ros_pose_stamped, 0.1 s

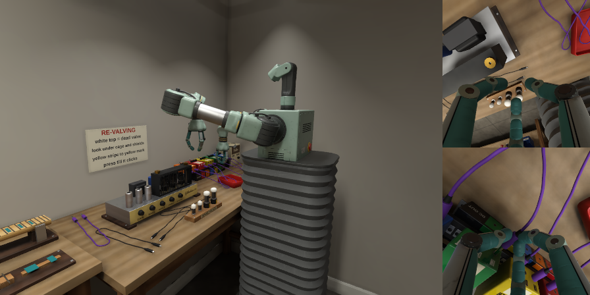R 573 -305 86, 3 0 -100, -22 98 0, 6, tips 0 -15 145, 8 7 143, -3 7 142. L 454 122 265, 0 0 -100, 4 -100 0, 31, tips 0 24 147, 20 -12 146, -20 -12 146. Base. Camera -315 1071 482, 54 -82 -17, -84 -55 1
right_pose: {position: {x: 0.5732, y: -0.3049, z: 0.0861}, orientation: {x: -0.112, y: 0.994, z: 0.000, w: 0.016}}
right_gripper: {position: 0.0062}
right_thumb: {thumb_x: 0.0000, thumb_y: -0.0153, thumb_z: 0.1448}
right_index: {index_x: 0.0077, index_y: 0.0070, index_z: 0.1432}
right_middle: {middle_x: -0.0031, middle_y: 0.0070, middle_z: 0.1420}
left_pose: {position: {x: 0.4536, y: 0.1221, z: 0.2650}, orientation: {x: -1.000, y: -0.018, z: 0.002, w: 0.001}}
left_gripper: {position: 0.0310}
left_thumb: {thumb_x: 0.0000, thumb_y: 0.0238, thumb_z: 0.1468}
left_index: {index_x: 0.0202, index_y: -0.0117, index_z: 0.1465}
left_middle: {middle_x: -0.0202, middle_y: -0.0117, middle_z: 0.1465}
base: {forward: 0.0000, left: 0.0000, turn_left: 0.000}

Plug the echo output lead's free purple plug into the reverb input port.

right_pose: {position: {x: 0.5762, y: -0.3046, z: 0.0862}, orientation: {x: -0.112, y: 0.994, z: 0.000, w: 0.017}}
right_gripper: {position: 0.0160}
right_thumb: {thumb_x: 0.0000, thumb_y: 0.0091, thumb_z: 0.1304}
right_index: {index_x: -0.0164, index_y: -0.0093, index_z: 0.1220}
right_middle: {middle_x: 0.0169, middle_y: -0.0101, middle_z: 0.1229}
left_pose: {position: {x: 0.4536, y: 0.1220, z: 0.2650}, orientation: {x: -1.000, y: -0.018, z: 0.002, w: 0.002}}
left_gripper: {position: 0.0315}
left_thumb: {thumb_x: 0.0000, thumb_y: 0.0239, thumb_z: 0.1470}
left_index: {index_x: 0.0205, index_y: -0.0119, index_z: 0.1466}
left_middle: {middle_x: -0.0205, middle_y: -0.0118, middle_z: 0.1466}
base: {forward: -0.0001, left: 0.0000, turn_left: 0.000}
